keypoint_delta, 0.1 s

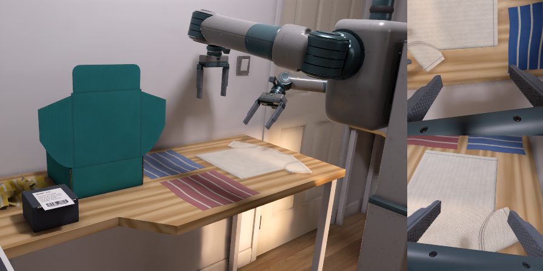R 267 421 1728, -52 71 -48, -62 8 78, 128. L 52 289 1666, 0 100 0, -75 0 -66, 128. Base. Camera 547, 2 27 96, 100 -6 0

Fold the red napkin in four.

R462493498526514508524524505 L500500500 B500500500
